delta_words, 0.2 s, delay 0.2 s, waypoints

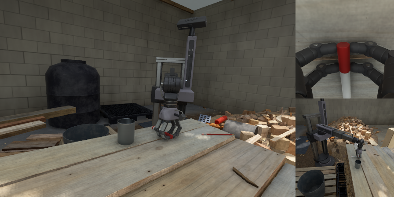R 107 297 644, 0 100 0, -83 0 -55, 14, tips 18 -16 130, 18 13 130, -18 14 130, -18 -15 130. Camera 974, 1 18 98, 100 -5 0

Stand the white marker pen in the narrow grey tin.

R up 34 close 14t500503499i500494497m500493497r500507497
